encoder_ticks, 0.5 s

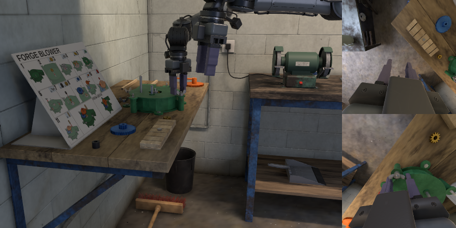R joints -23 20 -28 109 -27 -78 -51, 206 -143 928, 0 0 -100, 93 36 0, 38. L joints -34 7 -7 134 11 -93 4, 259 241 1071, 12 1 -99, 9 -100 0, 39. Torso joints 702. Base. Camera 621 1071 1217, -29 -91 -29, -95 30 0
1781,2277,1735,3290,1739,1162,1464,38,1662,2132,1974,3576,2174,989,2089,39,702,0,0,2048

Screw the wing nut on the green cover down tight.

1778,2286,1711,3307,1748,1152,1475,38,1662,2132,1973,3577,2174,989,2089,39,702,0,0,2048
